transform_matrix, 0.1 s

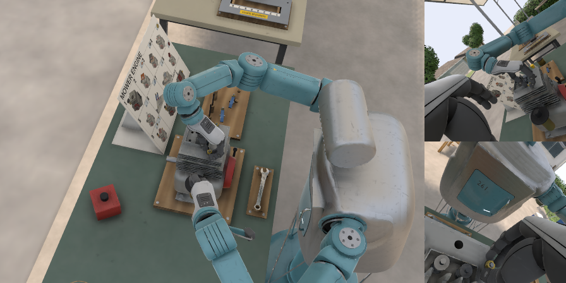R 483 -28 1016, 0 0 -100, -92 39 0, 13, tips 15 33 124, 21 61 125, 4 61 125. L 479 211 1128, 13 -32 -94, -35 87 -34, 82, tips 15 2 125, 21 -96 126, 4 -96 125. Base. Camera 459 779 2169, 1 -59 -81, -99 -14 9
right matrix: -0.389 -0.921 0.001 0.483 -0.921 0.389 0.002 -0.028 -0.002 0.000 -1.000 1.016; gripper: 0.013; thumb: 0.015 0.033 0.124; index: 0.021 0.061 0.125; middle: 0.004 0.061 0.125
left matrix: -0.928 -0.349 0.128 0.479 -0.372 0.872 -0.317 0.211 -0.001 -0.342 -0.940 1.128; gripper: 0.082; thumb: 0.015 0.002 0.125; index: 0.021 -0.096 0.126; middle: 0.004 -0.096 0.125
base: 0.000 0.000 0.000

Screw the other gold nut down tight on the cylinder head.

right matrix: -0.402 -0.916 0.003 0.483 -0.916 0.402 0.001 -0.028 -0.002 -0.002 -1.000 1.016; gripper: 0.008; thumb: 0.015 0.036 0.124; index: 0.021 0.058 0.125; middle: 0.004 0.057 0.125
left matrix: -0.928 -0.349 0.128 0.479 -0.372 0.872 -0.317 0.211 -0.001 -0.342 -0.940 1.127
